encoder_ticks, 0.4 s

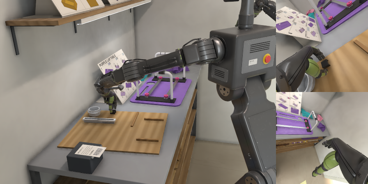R joints 52 78 -7 129 -94 104 -139, 353 -344 410, -1 0 -100, 100 -1 -1, 96, tips 15 -12 123, 21 106 124, 4 106 125, -13 107 122, -28 104 102. L joints 64 56 -90 46 133 -46 -72, 546 465 40, 0 0 -100, -78 62 0, 39, tips 15 -20 125, 24 -73 125, 7 -74 125, -10 -40 66, -22 -39 60. Torso joints 463. Base. Camera -905 1011 742, 83 -41 -36, -46 -89 -5
2642,2940,1964,3515,982,3228,467,96,15,-12,123,21,106,124,4,106,125,-13,107,122,-28,104,102,2781,2688,1029,2577,3567,1522,1228,39,15,-20,125,24,-73,125,7,-74,125,-10,-40,66,-22,-39,60,463,0,0,2048

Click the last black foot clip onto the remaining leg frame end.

2641,2941,1965,3515,982,3228,467,96,15,-12,123,21,106,124,4,106,125,-13,107,122,-28,104,102,2762,2672,1042,2550,3576,1522,1207,39,15,-20,125,24,-73,125,7,-74,125,-10,-40,65,-22,-39,60,463,0,0,2048
